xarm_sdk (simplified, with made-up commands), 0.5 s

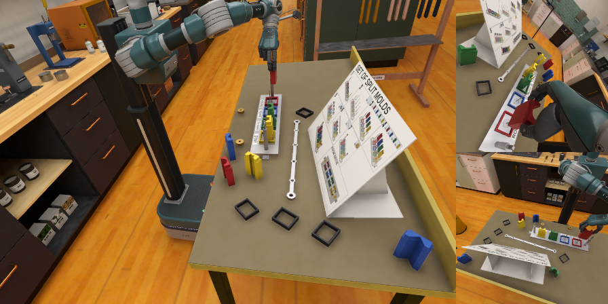R 548 76 1045, -1 -1 -100, -1 -100 1, 49, tips 15 14 125, 24 78 125, 6 78 125, -10 42 56, -22 42 51. Base. Camera 674 -1013 1481, -27 73 -62, 96 23 -14
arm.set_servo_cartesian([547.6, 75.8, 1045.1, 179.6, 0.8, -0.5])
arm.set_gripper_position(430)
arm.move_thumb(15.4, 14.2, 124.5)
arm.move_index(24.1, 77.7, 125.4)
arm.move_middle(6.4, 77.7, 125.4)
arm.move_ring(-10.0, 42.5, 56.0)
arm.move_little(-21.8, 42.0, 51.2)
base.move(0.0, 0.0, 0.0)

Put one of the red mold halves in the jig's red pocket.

arm.set_servo_cartesian([547.9, 75.1, 982.5, 179.9, 0.6, 2.3])
arm.set_gripper_position(296)
arm.move_thumb(16.5, 37.2, 120.5)
arm.move_index(23.1, 66.7, 123.6)
arm.move_middle(6.0, 66.7, 122.5)
arm.move_ring(-10.5, 42.0, 56.5)
arm.move_little(-21.4, 42.0, 51.2)
base.move(0.0, -0.1, 0.0)
